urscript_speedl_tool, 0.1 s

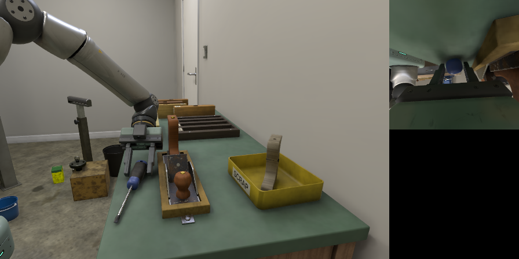R -141 269 515, 4 60 -80, 100 0 5, 46. Camera 287, 0 30 95, 100 0 0

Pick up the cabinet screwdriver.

speedl(in_tool([0.000, 0.001, 0.000, 0.08, 0.00, 0.06]), a=5)
rq_move(149)
